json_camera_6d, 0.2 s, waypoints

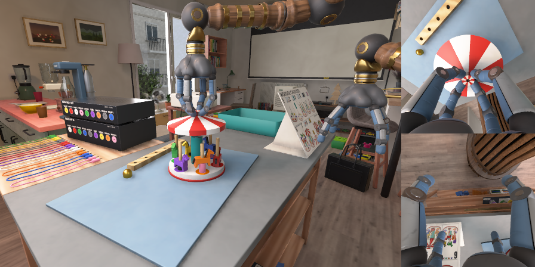R 519 13 714, 1 96 28, -100 1 -3, 195, tips 0 -110 179, 109 0 179, 0 109 179, -109 0 179. L -15 -78 712, 1 96 28, 40 -26 88, 23, tips 0 21 179, 21 0 178, 1 -21 179, -21 0 178. Base. Camera 346, 0 -96 -28
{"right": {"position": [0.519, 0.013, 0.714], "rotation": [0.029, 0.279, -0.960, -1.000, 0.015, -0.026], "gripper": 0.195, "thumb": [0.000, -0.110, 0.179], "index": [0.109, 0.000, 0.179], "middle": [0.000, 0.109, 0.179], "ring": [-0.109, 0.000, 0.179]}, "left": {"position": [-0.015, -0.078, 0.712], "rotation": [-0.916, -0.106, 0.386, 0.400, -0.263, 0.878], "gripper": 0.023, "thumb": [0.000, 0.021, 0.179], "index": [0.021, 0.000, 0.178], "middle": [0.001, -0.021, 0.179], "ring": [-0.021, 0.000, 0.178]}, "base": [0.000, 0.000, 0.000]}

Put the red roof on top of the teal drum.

{"right": {"position": [0.518, 0.014, 0.714], "rotation": [0.029, 0.279, -0.960, -1.000, 0.015, -0.026], "gripper": 0.195, "thumb": [0.000, -0.110, 0.179], "index": [0.109, 0.000, 0.179], "middle": [0.000, 0.109, 0.179], "ring": [-0.109, 0.000, 0.179]}, "left": {"position": [-0.014, -0.048, 0.720], "rotation": [-0.916, -0.105, 0.387, 0.401, -0.264, 0.877], "gripper": 0.008, "thumb": [0.000, 0.000, 0.167], "index": [-0.006, 0.000, 0.161], "middle": [0.000, 0.009, 0.161], "ring": [0.006, 0.000, 0.161]}, "base": [0.000, 0.000, 0.000]}
